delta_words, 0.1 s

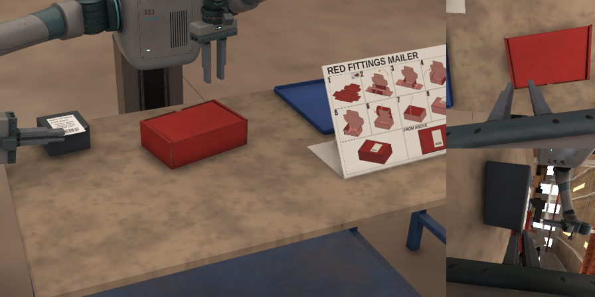R -436 840 1569, 87 17 47, 15 -98 8, 7. L -21 739 1740, 0 100 0, -81 0 -58, 34. Base. Camera 917, 0 49 87, 100 -1 0

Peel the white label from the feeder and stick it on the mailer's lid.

R up 10 near 1 tipleft 1 close 7 L right 0 B500500500
